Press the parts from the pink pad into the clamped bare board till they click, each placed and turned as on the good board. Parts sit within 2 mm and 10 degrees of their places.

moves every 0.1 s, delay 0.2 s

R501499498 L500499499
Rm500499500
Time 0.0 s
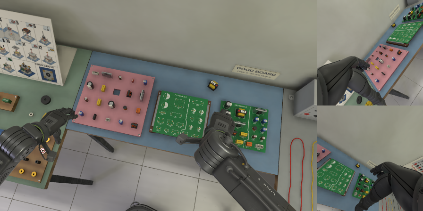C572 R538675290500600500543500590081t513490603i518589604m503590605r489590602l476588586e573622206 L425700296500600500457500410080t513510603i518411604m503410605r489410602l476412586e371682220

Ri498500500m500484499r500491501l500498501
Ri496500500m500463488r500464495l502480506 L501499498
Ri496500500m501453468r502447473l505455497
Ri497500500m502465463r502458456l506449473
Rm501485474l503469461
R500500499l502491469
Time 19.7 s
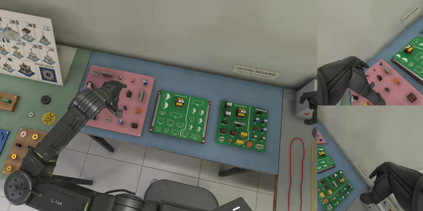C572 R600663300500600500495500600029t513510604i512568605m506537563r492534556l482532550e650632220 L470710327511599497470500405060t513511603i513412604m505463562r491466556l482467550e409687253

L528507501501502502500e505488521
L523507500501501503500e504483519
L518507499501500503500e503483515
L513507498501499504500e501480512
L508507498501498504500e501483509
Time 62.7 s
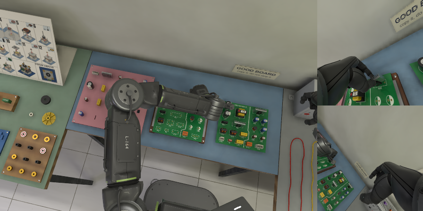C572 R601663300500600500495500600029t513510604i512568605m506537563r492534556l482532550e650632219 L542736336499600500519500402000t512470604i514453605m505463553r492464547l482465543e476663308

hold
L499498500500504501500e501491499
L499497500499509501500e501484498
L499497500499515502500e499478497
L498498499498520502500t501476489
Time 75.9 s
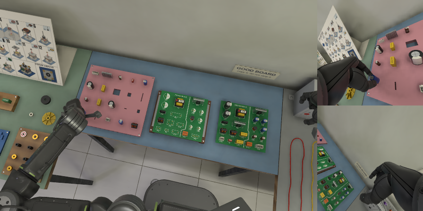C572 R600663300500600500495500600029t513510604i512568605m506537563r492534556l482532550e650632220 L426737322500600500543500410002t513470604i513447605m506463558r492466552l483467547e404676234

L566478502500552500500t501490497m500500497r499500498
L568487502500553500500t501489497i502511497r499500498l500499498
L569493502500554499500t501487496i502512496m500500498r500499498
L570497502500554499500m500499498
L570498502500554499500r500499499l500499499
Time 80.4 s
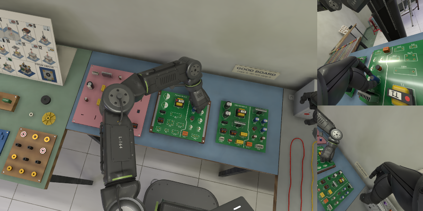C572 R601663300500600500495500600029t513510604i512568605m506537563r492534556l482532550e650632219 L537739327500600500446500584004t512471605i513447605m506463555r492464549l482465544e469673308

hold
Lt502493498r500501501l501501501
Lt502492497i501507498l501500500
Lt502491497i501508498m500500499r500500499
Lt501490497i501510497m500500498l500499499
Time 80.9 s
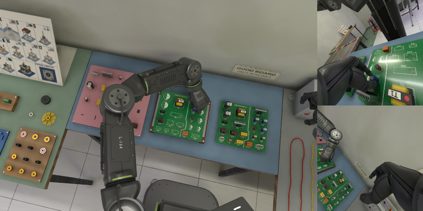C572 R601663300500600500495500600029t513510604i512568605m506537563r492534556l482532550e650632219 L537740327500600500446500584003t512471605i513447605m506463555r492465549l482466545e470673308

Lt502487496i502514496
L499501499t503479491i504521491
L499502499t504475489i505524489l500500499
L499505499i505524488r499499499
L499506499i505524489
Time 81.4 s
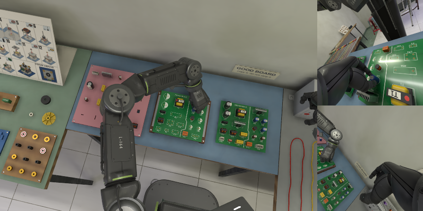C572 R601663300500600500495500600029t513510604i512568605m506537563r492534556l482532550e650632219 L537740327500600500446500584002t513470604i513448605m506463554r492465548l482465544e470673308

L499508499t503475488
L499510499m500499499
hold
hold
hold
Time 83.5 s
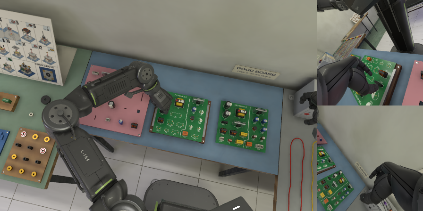C572 R601663300500600500495500600029t513510604i512568605m506537563r492534556l482532550e650632219 L499731323500600500421500562014t513480605i513442605m505464561r491465553l482467547e434666293

L406507487500476501500l500500501e454511433
L408513487500477501500r500501501l500500501
L418520488500479501500
L432524490499482501500l501500501
L453523492499488501500
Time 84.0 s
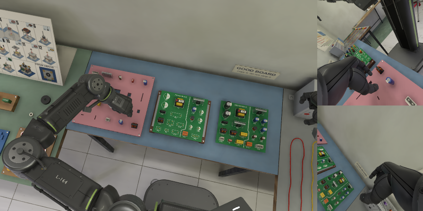C572 R600663300500600500495500600029t513510604i512568605m506537563r492534556l482532550e650632219 L464733318501600501406500534014t513480605i513442605m505464562r491466555l481467549e413669267

L472519495
L487512497500497501500
Ll500501501
hold
hold
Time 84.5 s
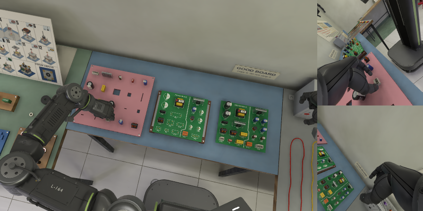C572 R600663300500600500495500600029t513510604i512568605m506537563r492534556l482532550e650632220 L449741316500600500402500521014t513480605i513442605m505464562r491466555l482467550e408672257

L500500499
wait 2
L500504499
L500508499
L500510499
L500510500t500496499i500501500
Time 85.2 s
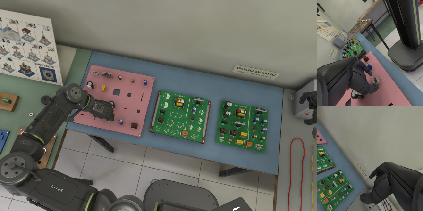C572 R600663300500600500495500600029t513510604i512568605m506537563r492534556l482532550e650632220 L448742316500600500402500521014t513480605i513442605m505464562r491466555l482468550e408672257

L501507500t500494500i500504501
Li500504500
L501502499500501500500t500496500i500505500
Lt500495500i500506500
Lt500495500
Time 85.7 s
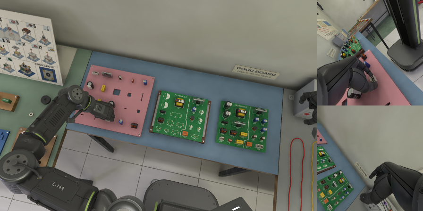C572 R600663300500600500495500600029t513510604i512568605m506537563r492534556l482532550e650632220 L448745317500600500402500521007t513474605i513445605m505464562r491466555l482468550e409673259

L500499499t500496499i500504499
L502494499t501491496i502509496m500500498r500500498l501499498
L506487498t501486494i502514494m500500497
L520477495t501486495i502513495r500500497l501500498
L537470493t501485496m500500497l500500498
L558467489i502513496r500500498
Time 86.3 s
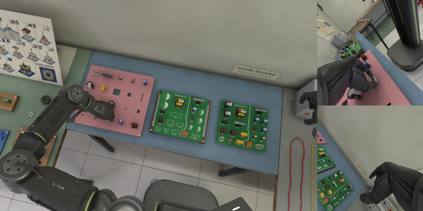C572 R600663300500600500495500600029t513510604i512568605m506537563r492534556l482532550e650632220 L449744316500600500402500522004t513473604i513448605m505464561r491466554l482467549e409672259

L574468487500499500500m500500497r500500498l500500498
L585476484e509493524
Re499498501 L589485483t501487495m500500497r500500498l501499498e515491534
L587492483e521491541
L580498484m500500498r500499498l500499498e524490543
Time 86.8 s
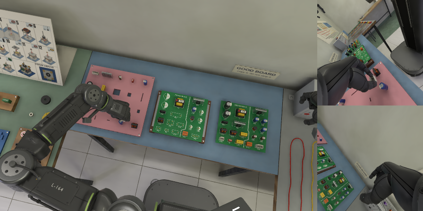C572 R600663300500600500495500600029t513510604i512568605m506537563r492534556l482532550e650632220 L473733313499600500402499521004t513472605i513447605m505463557r492466551l482467546e411670263

L563503486
L545510490m500499498r500499498
L525517493
L512521496
L504521498
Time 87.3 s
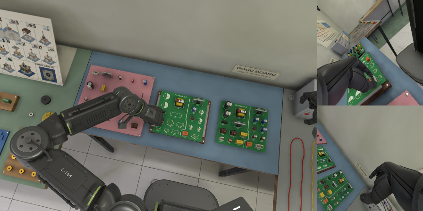C572 R601663300500600500495500600029t513510604i512568605m506537563r492534556l482532550e650632219 L497733308499600500402499521004t512472604i513447605m505463554r492466548l482466544e417668275

L501518499
L501512499
hold
hold
hold
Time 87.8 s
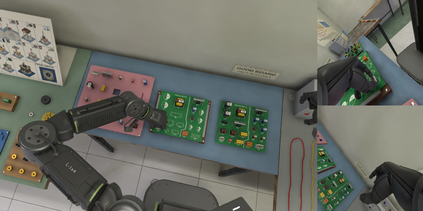C572 R601663300500600500495500600029t513510604i512568605m506537563r492534556l482532550e650632219 L500740307500600499402500521004t512472604i513447605m505462553r492465548l482466543e420670278

hold
L500500499501498500500
L500501499502496501500
L500503499
L500503499501497501500
L500504499
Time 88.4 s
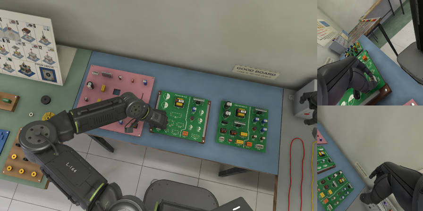C572 R601663300500600500495500600029t513510604i512568605m506537563r492534556l482532550e650632219 L500741307500600500402500520004t512472604i513447605m505462553r492465548l482466543e420670278

L500504499500499500500
hold
hold
hold
L500503499t502484495i503517494r500499499l500499499
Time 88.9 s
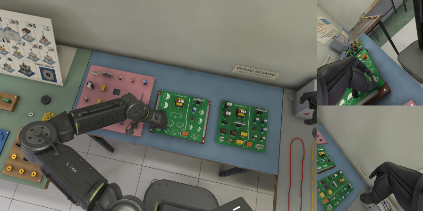C572 R601663300500600500495500600029t513510604i512568605m506537563r492534556l482532550e650632219 L500742307499600501401499517004t512472604i513448605m505462553r492465548l482466543e420670278

L500506499t503477491i504523490
L500509499t504476490i505524489
L499511499
L499511499
Lt503475490
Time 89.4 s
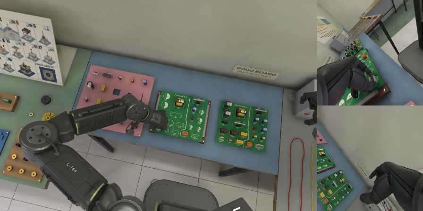C572 R601663300500600500495500600029t513510604i512568605m506537563r492534556l482532550e650632219 L501743307499600501401499517004t512472604i513449605m505462553r492464547l482465542e420671278

hold
hold
L499504500t502480493i503517493
L499499500t501493498i501506498
L499494500t500501500i500499500
L499488500
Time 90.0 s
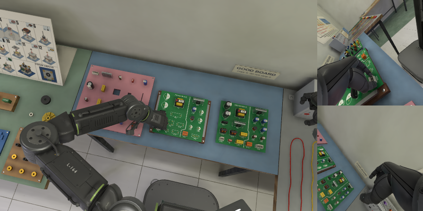C572 R601663300500600500495500600029t513510604i512568605m506537563r492534556l482532550e650632220 L501743307499600501401499517004t512472604i513449605m505462553r492464547l482465542e420671279

L499481499t500501500e498492495
L497475499500499499500t500501500i500500499e496491493
L489475500499494499500t500505500i500497500m500500501r500500501l500500501
L478479502499487499500m500501504r500500503l500501503
L459486506499477499500i500497501m500501503r500501503l501503503
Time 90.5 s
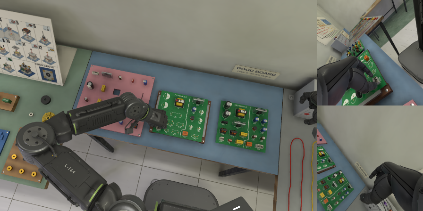C572 R601663300500600500495500600029t513510604i512568605m506537563r492534556l482532550e650632219 L500738308499600501401499516007t512474604i513447604m505462553r492464547l482465542e419669277

L442493508499468499500m500500505r500501505l500501503
L429499510500460500500t501501500i500499500m500500502l501502503
L423504510500457500500m500502504r500500503
L428509509500460501500m500501503l501501502
L439513508500466501500r500500502
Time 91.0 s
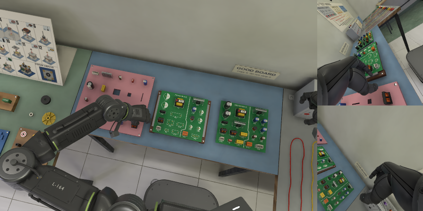C572 R600663300500600500495500600029t513510604i512568605m506537563r492534556l482532550e650632219 L482734311501600500402501482013t512479604i513443605m506463558r492466553l482467547e409671260

L457515506500476501500l500500501
L474514503500485501500m500499501
L487509501m500499501r500501501
Lm500499501l500499501
Lr500500501
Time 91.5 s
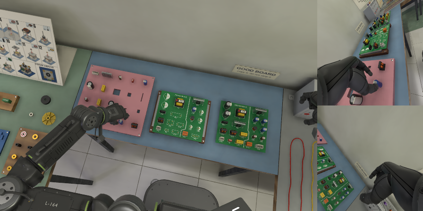C572 R600663300500600500495500600029t513510604i512568605m506537563r492534556l482532550e650632219 L463739313500600500416500446013t513479604i513443605m506464561r492466555l482468549e405675242

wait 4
L501499499
L502499499
hold
hold
hold
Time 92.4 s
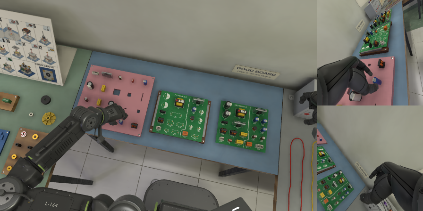C572 R600663300500600500495500600029t513510604i512568605m506537563r492534556l482532550e650632219 L462739313500600500416500446013t513479604i513443605m506463562r492466556l482467550e405675242

hold
L500504500
L499508500
L499511500
L500510500t500497500i500501500
L500507500t500495500i500503500
L500505499
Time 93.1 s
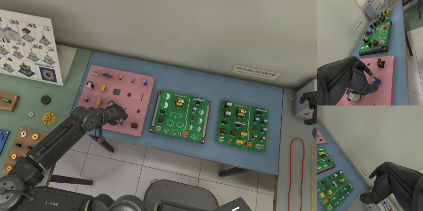C572 R600663300500600500495500600029t513510604i512568605m506537563r492534556l482532550e650632219 L462741314500600500416500446013t513479604i513443605m506463562r492466556l482467550e405675243

Lt500496500i500504500
Lt500496500i500504500
Lt500496500i500504500
L501498499t500499500i499500500
L500493499t500495498i500505498r500500499
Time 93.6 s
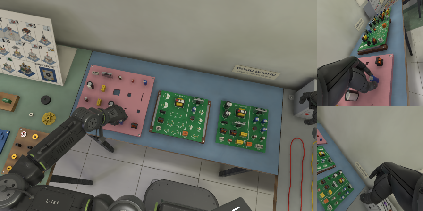C572 R600663300500600500495500600029t513510604i512568605m506537563r492534556l482532550e650632219 L462743314500600500416500446005t513473605i513447605m506463562r492466556l482467550e405675244

L500487499t501491497i502510497m500500497r500500497l500500498
L501477499t501488496i502512496
L505468499500502500500l501500498
L517463500500509500500t501488496m500500497r500500498l501500498
L531464501500517500500r500500498
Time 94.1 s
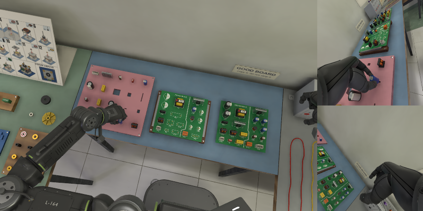C572 R600663300500600500495500600029t513510604i512568605m506537563r492534556l482532550e650632219 L462739314500600500416500446003t513472604i513448605m506463559r492466553l482467548e405675242

L553472501500529500500m500500497r500500498l500500498
L571481502500539500500e519484569
Re500498500 L584490502500547500500i502511496m500500498r500500498l500500498e532478587
L591495502500551499500e547476596
L594498501500552499500m500500498r500500498l500499498
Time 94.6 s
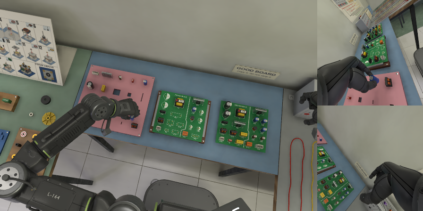C572 R600663300500600500495500600029t513510604i512568605m506537563r492534556l482532550e650632220 L478728315499600500404499473003t513472604i513448605m506463556r492466551l482467546e407672252

L595498501500552499500
L596499500500552499500
L596499500500553499500m500499499r499499499l500499499e596500576
L593501500500551499500e601504563
L586502500500547499500e602507549
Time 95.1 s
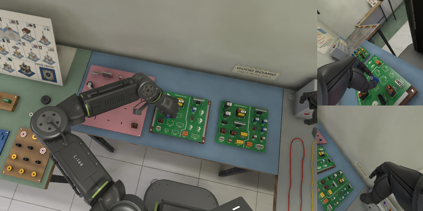C572 R601663300500600500495500600029t513510604i512568605m506537563r492534556l482532550e650632219 L513727316499600500408499540003t513472604i513448605m506463554r492466549l482466543e428665288

L569508499500537499500
L550515498500527499500r500499499
L529521498501516499500
L513525499
L504524499
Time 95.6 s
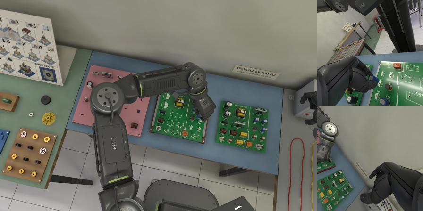C572 R601663300500600500495500600029t513510604i512568605m506537563r492534556l482532550e650632219 L542731316499600499443500582004t513472604i513448605m506462553r491465547l482465543e466669307

L500520500
L500513499
hold
hold
hold
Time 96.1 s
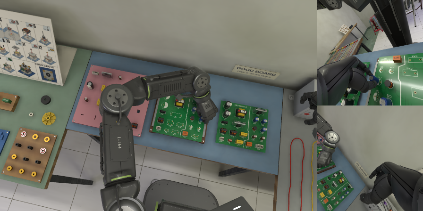C572 R601663300500600500495500600029t513510604i512568605m506537563r492534556l482532550e650632219 L543738316500600500445500584004t513472604i513448605m506462553r492465547l482465543e469673308

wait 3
L498500499
hold
hold
L498499500
hold
hold
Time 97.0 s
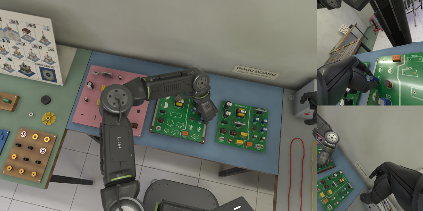C572 R601663300500600500495500600029t513510604i512568605m506537563r492534556l482532550e650632219 L543738316500600500445500584004t513472604i513448605m506462553r492465547l482465543e469674308

hold
L499501499499500498500
L499502500
L499503500499500498500
L499504500
L499504499e501501500
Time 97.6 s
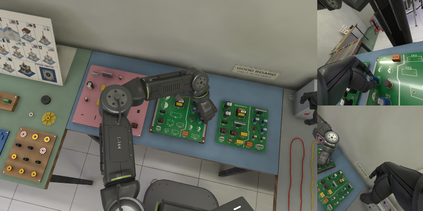C572 R601663300500600500495500600029t513510604i512568605m506537563r492534556l482532550e650632219 L543739316501600499445501584004t513472604i513448605m506462553r492465547l482465543e468674307

L499504499e504500501
hold
hold
hold
hold
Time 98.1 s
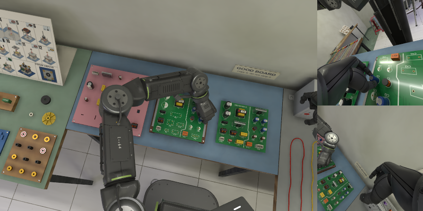C572 R601663300500600500495500600029t513510604i512568605m506537563r492534556l482532550e650632219 L543740316501600499445502584004t513472604i513448605m506462553r492465547l482465543e469675307

L499502499t502486495i502514495r500499500
L499503499t503478491i504521491
L499505499t503476489i504523489
L499507499
L500509499
L499510499
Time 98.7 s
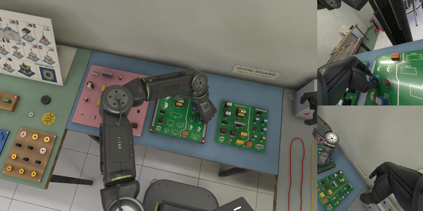C572 R601663300500600500495500600029t513510604i512568605m506537563r492534556l482532550e650632219 L543740316502600499445502584003t513471604i513449604m506462553r492464547l482465543e469675307

L499510499
hold
hold
L499504499t502482493i503518493
L499498499t501494498i501506498
L499493499t500501500i499500500
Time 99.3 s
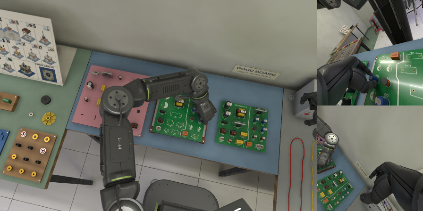C572 R601663300500600500495500600029t513510604i512568605m506537563r492534556l482532550e650632219 L543741316502600499445502583003t513471603i514449604m506462553r492464547l482465543e469675307

L498488499i498499500
L496481500500499500500t499501500i499499500
L492475502501496500500t500501500i500499500
L479475508501488501500t500501500e475483496
L464480515501479502500t500502500i499500500m500501503r500500501l500501502e462484491
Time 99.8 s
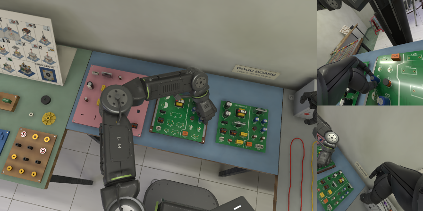C572 R601663300500600500495500600029t513510604i512568605m506537563r492534556l482532550e650632219 L543739317501600499445502583006t513473604i514446605m506462553r492464547l482465543e468674307

L447487524500469501500m500501506r500500503l500501504e445485483
L433493530500461501500t499502501m500501506r500501504e434490475
L425497534499455500500i500499501m500502504r500503504e430495468
L421498535500453500500t500501501m499501503r500502504l501501503e434496464
L419499536500452500500m499500502r500501504l501501503e439498461
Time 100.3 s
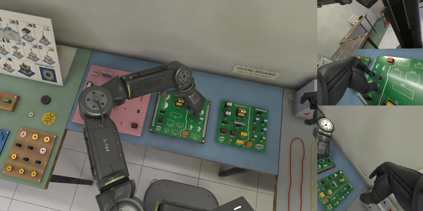C572 R601663300500600500495500600029t513510604i512568605m506537563r492534556l482532550e650632219 L530732323500600500424500565008t513475604i513446605m506463558r492464550l482466546e453668303

L419499536500452500500r500500502e446497459
L419500536500451500500m500499501r500500502e453499460
L419500536500451500500m500499501r500500501l500500501e461500463
L419500537500451500500e467500465
L419499537500451501500m500500501
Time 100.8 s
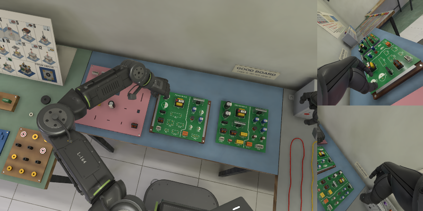C572 R601663300500600500495500600029t513510604i512568605m506537563r492534556l482532550e650632219 L500731337500600500400500508009t513476605i513445606m505464561r492466555l482467549e429667289

L420499537500451501500
L420500537500451501500
L420499537501451501500
L420500537501452501500e494497490
L421500536501453501500
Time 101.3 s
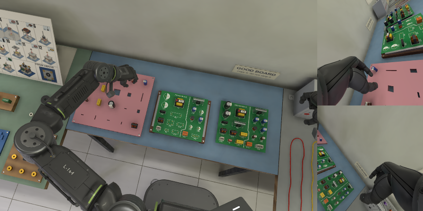C572 R600663300500600500495500600029t513510604i512568605m506537563r492534556l482532550e650632219 L469731351500600499416500446009t513476605i513445606m505464562r492466556l482467550e418667276

L425502534501455501500
L436507529501461501500
L450513523501469501500
L468519515501480501500
L482522508500488501500
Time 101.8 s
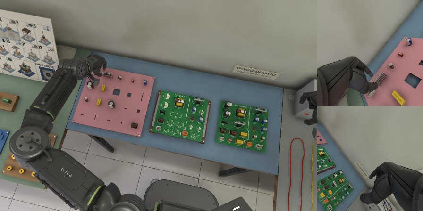C572 R600663300500600500495500600029t513510604i512568605m506537563r492534556l482532550e650632219 L440732365501600499461500408009t513476605i513445606m505464562r492466556l482467550e417667274

L493521504
L498517501
L500511500
L501505500501500501500
hold
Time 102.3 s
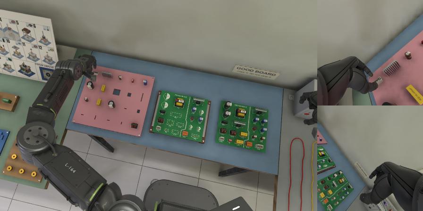C572 R600663300500600500495500600029t513510604i512568605m506537563r492534556l482532550e650632219 L431741369501600499479499402009t513476605i513445606m505464562r492466556l482467550e419670278

hold
hold
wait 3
L502498498
hold
hold
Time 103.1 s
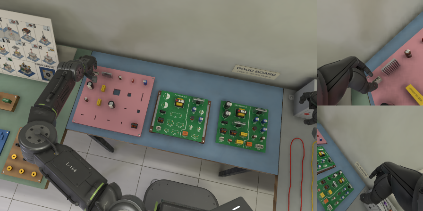C572 R600663300500600500495500600029t513510604i512568605m506537563r492534556l482532550e650632219 L431742369500600500479500402009t513476605i513445606m505464562r492466556l482467550e419670278

hold
hold
L500503499
L500507499
L500511499
L500511499t500496500i500505500
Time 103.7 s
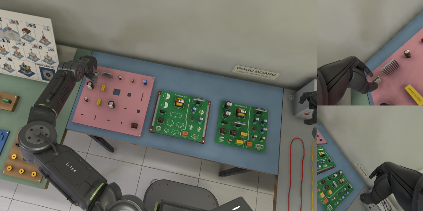C572 R600663300500600500495500600029t513510604i512568605m506537563r492534556l482532550e650632219 L431742369500600500479500402009t513476605i513445606m505464562r492466556l482467550e419670278

Lt500494500i500507500
Lt500494500i500507500
Lt500494500i501507500
Lt500498499i501504499
Lt500493498i501509497m500500499r500500499l500500499
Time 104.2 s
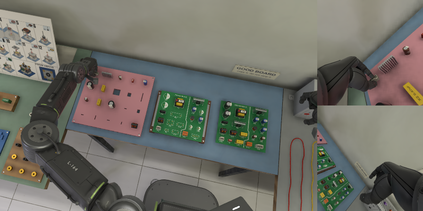C572 R600663300500600500495500600029t513510604i512568605m506537563r492534556l482532550e650632219 L431745369500600500479500402001t513471605i513451607m505464562r492466556l482467550e420671279

Lt501489496i502513495m500500497r500500497l500500498
Lt501487495i502512494l501500498
Li502510495m500500497l501500498
L501494498m500500497r500500498l501499498
L501487498t501489496i502512495r500500498
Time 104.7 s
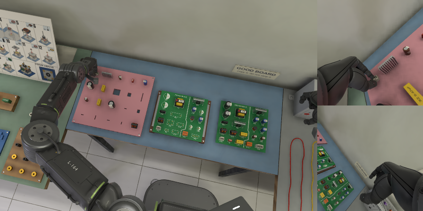C572 R600663300500600500495500600029t513510604i512568605m506537563r492534556l482532550e650632219 L431745369500600500479500402000t513471604i513452606m505464559r492466553l483467548e420671279

L501477499
L501469498500501500500m500500497r500500498l500500498
L505466496500504500500
L512468492500510500500
L525476483500521500500m500499498r500499498l500500498
